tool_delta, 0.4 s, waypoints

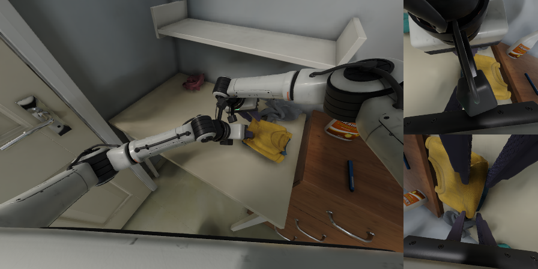R 242 441 445, 66 73 20, -72 53 45, 30. L 183 439 350, 69 60 40, 72 -53 -44, 30. Base. Head 3 52. Camera 1309, 0 78 62, 100 0 0

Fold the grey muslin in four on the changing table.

R487504479497500502500 L517496482503500504500 B500500500 E500500
